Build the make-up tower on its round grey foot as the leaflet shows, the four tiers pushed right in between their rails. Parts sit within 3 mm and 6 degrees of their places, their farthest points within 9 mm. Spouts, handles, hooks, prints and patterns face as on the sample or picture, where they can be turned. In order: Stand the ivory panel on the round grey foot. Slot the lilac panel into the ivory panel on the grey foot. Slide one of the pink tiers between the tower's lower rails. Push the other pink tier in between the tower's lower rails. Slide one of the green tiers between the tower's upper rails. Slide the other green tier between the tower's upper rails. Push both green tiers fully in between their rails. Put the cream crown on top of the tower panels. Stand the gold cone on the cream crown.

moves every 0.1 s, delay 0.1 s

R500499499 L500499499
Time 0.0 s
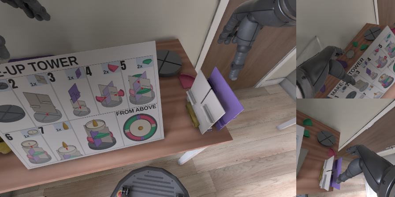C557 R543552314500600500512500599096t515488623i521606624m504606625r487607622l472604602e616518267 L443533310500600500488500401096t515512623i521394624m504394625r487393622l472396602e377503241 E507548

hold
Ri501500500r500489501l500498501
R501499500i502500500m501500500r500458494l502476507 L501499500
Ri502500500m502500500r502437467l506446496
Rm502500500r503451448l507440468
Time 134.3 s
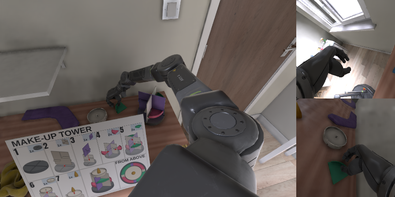C545 R447662396500600500400500501017t515531624i524563625m506563625r490540566l479539560e523573357 L343555227509599491534505594021t515471625i524435625m506435625r490460566l479461559e395506192 E448545

R500503499t500504500i500495500m500495500e501509497
R501501499t500504500i500495500m500494500
Rt500505500i500495500m500494500
Rt500505500i500495500m500494500
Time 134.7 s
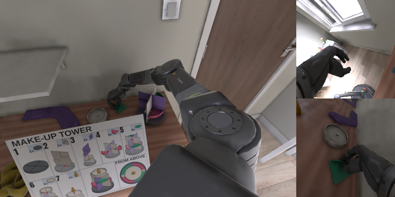C545 R447664396500600500400500501006t515535625i524557626m506556626r490540566l479539560e523576357 L343555227509599491534505594021t515471625i524435625m506435625r490460566l479461559e395506192 E448545

Rt500505500i500494500m500495500
Rt500506500m500499500
R501500499t500505498i499498499m500497498
Rt501510496i498496498m499495497r500500498l500500498
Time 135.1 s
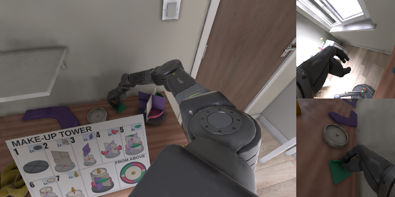C545 R447664396500600500400500501000t515538625i525552626m507553626r490540566l479539560e523576357 L343555227509599491534505594021t515471625i524435625m506435625r490460566l479461559e395506192 E448545

Rt502515494i498494497m499492496r500500497l501500497
Ri498493497r500500497
Ri498493497m499491496r500500497l501501497
Rm499492496r500500497
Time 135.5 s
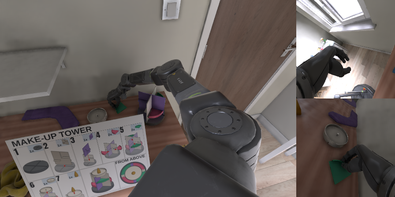C545 R447664396500600500400500501000t515540624i524552626m506552626r490540563l479539557e523576357 L343555227509599491534505594021t515471625i524435625m506435625r490460566l479461559e395506192 E448545

R501497499r500500497l500500498
R501494499r500500497l500500498
R502487498
R504479495500499501500r500501497l500501498
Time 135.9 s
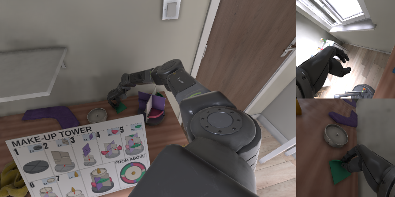C545 R448663396500600500400500501000t515540624i523552625m506552626r490540559l479540554e524574357 L343555227509599491534505594021t515471625i524435625m506435625r490460566l479461559e395506192 E448545

R511473489500495501500
R520470480500491500500
R528469473500487500500t501515494r499501499l500501499
R531469469500485500500e540476500
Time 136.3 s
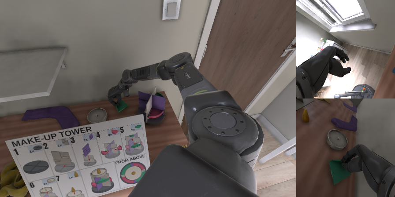C545 R453653390500600500400500493000t515540624i523552625m506552626r490541557l478541552e536566359 L344555227509599491534505594021t515471625i524435625m506435625r490460566l479461559e395506192 E448545

R533469468500485501500
R532470468499485500500t501514495r500502499l500500499
R532471469499485500500
R531472471499485500500
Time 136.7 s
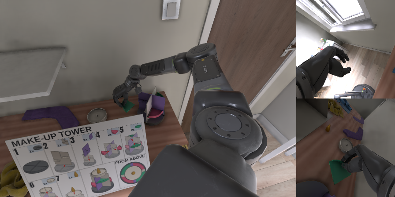C545 R465641378499600500404499473000t515540624i523552625m506552626r490543556l478542551e552559357 L343555227509599491534505594021t515471625i524435625m506435625r490460566l479461559e395506192 E448545

R531478477499488500500
R528486485499491500500
R522494493499494500500
R515499498
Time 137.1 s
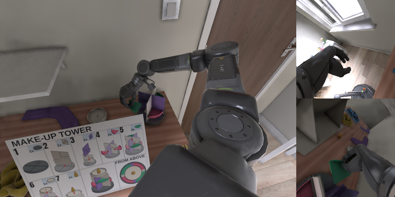C545 R476635371499600500409499460000t515540624i523552625m506552626r490543556l478542551e561557354 L343555228509599491534505594021t515471625i524435625m506435625r490460566l479461559e394507192 E448545

R508500501
hold
hold
hold
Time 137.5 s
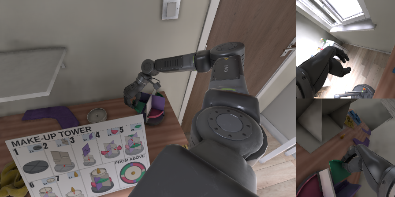C545 R480635371499600499410498457000t515540624i523552625m506552626r490543556l478542551e564557353 L343555228509599491534505594021t515471625i524435625m506435625r490460566l479461559e394506192 E448545

R500499498
hold
R501499499501499500500
R503499500t501512496i499494498m500494497
R505500500501498500500
R508501501502498500500t500511496
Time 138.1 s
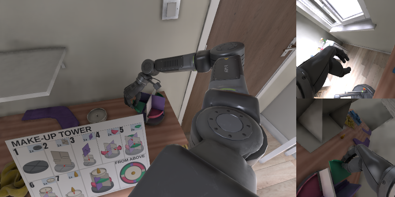C545 R481635371499600500410499456000t515540624i524552626m506552626r490543556l478542551e564557352 L343555227509599491534505594021t515471625i524435625m506435625r490460566l479461559e395506192 E448545

R509501502502498500500i499495498
R510501503m499495498
R509501503
R508502503
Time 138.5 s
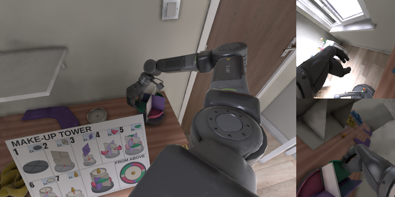C545 R483636373499600501411500454000t515539624i524552625m506552626r490543556l478542551e566557352 L343555227509599491534505594021t515471625i524435625m506435625r490460566l479461559e394506192 E448545

R508502502
R508502502
R508503503t501510497m500493497
R509504504
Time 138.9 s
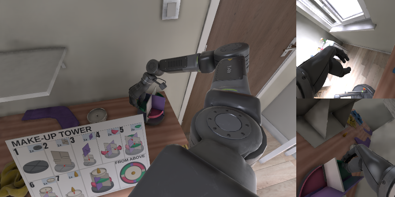C545 R486636374498600501411499454000t514540624i524553626m506553626r490543556l478542551e567557351 L343555228509599491534505594021t515471625i524435625m506435625r490460566l479461559e395506193 E448545

R509505504
R509505503t500507497i498493497
hold
R506505501
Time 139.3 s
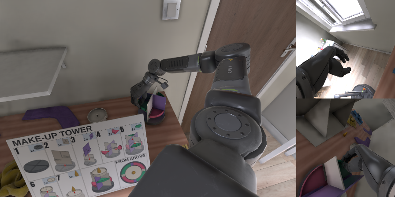C545 R488637375498600502411499454000t515541624i524554626m507554627r490543556l478542551e568557351 L343556228509599491534505594021t515471625i524435625m506435625r490460566l479461559e395507193 E448545

Rm499491496
hold
hold
R504507500t501507498i498494498m499493496
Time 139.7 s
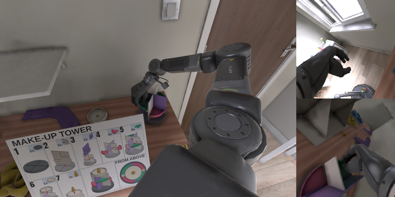C545 R489637376498600502411499454000t515541624i524553625m506553627r490543556l478542551e568557351 L343555228509599491534505594021t515471625i524435625m506435625r490460566l479461559e395507193 E448545

R504508500t501506498
R505510501t501505499i499495499
R505511501i499495498m500493497r500500501l501500501
R506512501t501506499i499495498m500494497
R507513502t501505499r500499501
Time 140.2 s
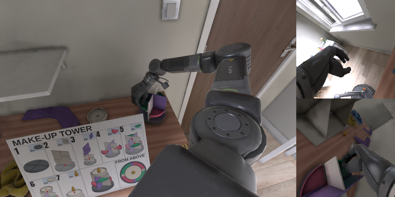C545 R489637376498600502411499454000t515542624i524554626m506554626r490543557l478542551e568557352 L343555228509599491534505594021t515471625i524435625m506435625r490460566l479461559e395507194 E448545

R508513502r500499501l500499501
R508513502m500493497
Rt501503499r500500501
Ri498494498l501500501
hold
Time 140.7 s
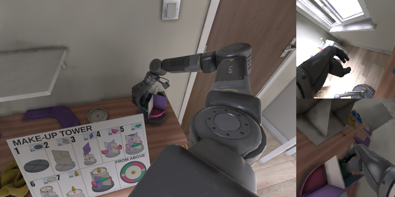C545 R489637377498600502411499454000t515543623i524556626m507556627r490542558l479541553e568557352 L343556228509599491534505594021t515471625i524435625m506435625r490460566l479461559e395507194 E448545

hold
R508513501
R510513502
R510513502
R511513502
R511512502
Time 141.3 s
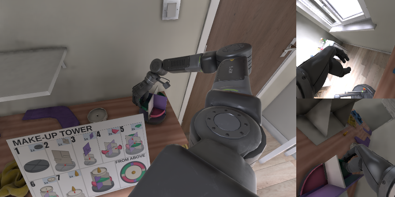C545 R490637377498600502411499454000t515544623i524556627m507557627r490542558l479541553e569557351 L343556228509599491534505594021t515471625i524435625m506435625r490460566l479461559e395507193 E448545

R512512502
R511512502
hold
hold
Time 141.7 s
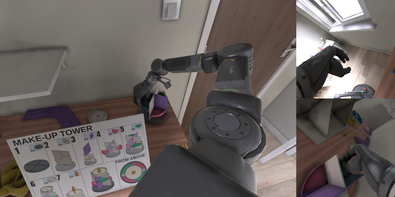C545 R491637377497600502411499454000t515544623i524557627m507557627r490542558l479541553e570557351 L343556228509599491534505594021t515471625i524435625m506435625r490460566l479461559e395507193 E448545

hold
R506509501t500501500i499496499m499495499
R504505500t500501500i500500501m500499500
R502503500t500499500i500501500m500501500
R501501499t500497500i500501499m500501499
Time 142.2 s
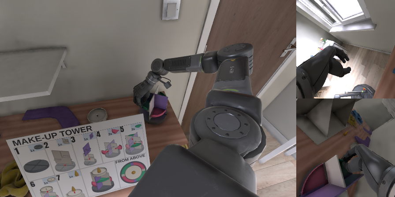C545 R491637377498600502411499454000t514545623i525558627m507558628r490542558l479541553e570557351 L343555228509599491534505594021t515471625i524435625m506435625r490460566l479461559e395507193 E448545

R500500498t500495501i499502499m500501499
Rt500495501i500506500m500502499
R501500499t501486502i500511498m500507499r500499502l500499502
Rt501482502i500512496m499506499r500498503l500500503
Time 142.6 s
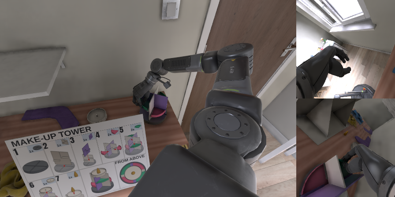C545 R491637376499600501411500454003t514542622i524559628m507561627r490542558l479541553e569557350 L343555227509599491534505594021t515471625i524435625m506435625r490460566l479461559e395506192 E448545

Rt501481502i500505497m499503499r500499503l500500503
Rt500484501i500500499l500500503
R501500499t500487501i500497501r500500502
R501496499r500500502l500500502
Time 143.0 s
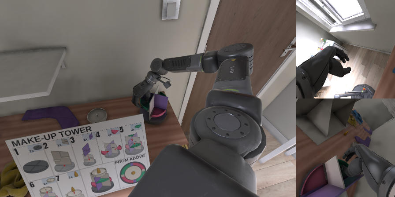C545 R491636376499600502411500454025t515526623i524566625m506566626r490541562l478540557e569557350 L343555228509599491534505594021t515471625i524435625m506435625r490460566l479461559e395506193 E448545

R497488497t500494501r500500502l500500501
R487479493t500501501m500499500r500500502
R478469489t500508501r500500502l500499501
R473459487t500509500
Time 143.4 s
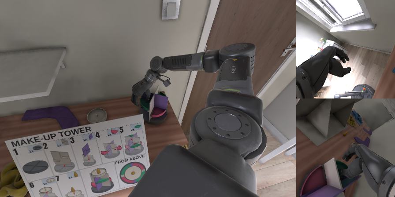C545 R488631375499600501411500454030t515520625i524565626m506565626r490541565l478540558e569556350 L343555227509599491534505594021t515471625i524435625m506435625r490460566l479461559e394506192 E448545

R471454486499500499500t500507500r500499501l501499501
R470456485e487493508
R471466486499500499500e484493509
R476479488e485494508
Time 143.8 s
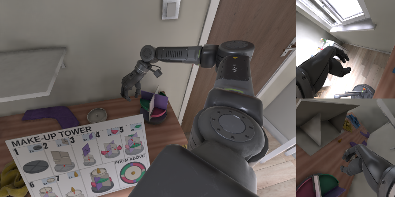C545 R478617370500600501411500454022t515528625i524565626m506565626r490540566l479539560e567554351 L343555227509599491534505594021t515471625i524435625m506435625r490460566l479461559e394507192 E448545

R484490491
R492496495
hold
hold
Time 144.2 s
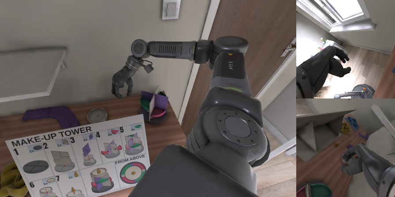C545 R471611367500600500411500454021t515529625i524565626m506565626r490540566l479539560e562553353 L343555227509599491534505594021t515471625i524435625m506435625r490460566l479461559e395506192 E448545

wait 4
R501499498
hold
hold
hold
B500500499
B500500492
